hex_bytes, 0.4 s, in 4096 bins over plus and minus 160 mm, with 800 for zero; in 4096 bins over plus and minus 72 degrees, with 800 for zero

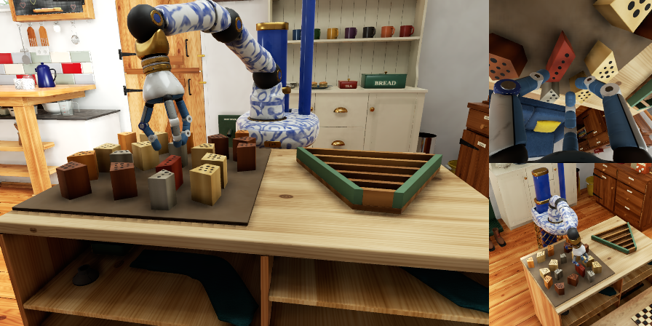R -157 161 677, 19 97 -13, 97 -21 -11, 37, tips 0 -45 147, 15 9 147, -15 8 147. Base. Camera 285, -1 30 95, 100 2 0

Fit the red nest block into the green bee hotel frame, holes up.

82C7DE86A7FF8017F9BE1800800800800800800800800800800800800
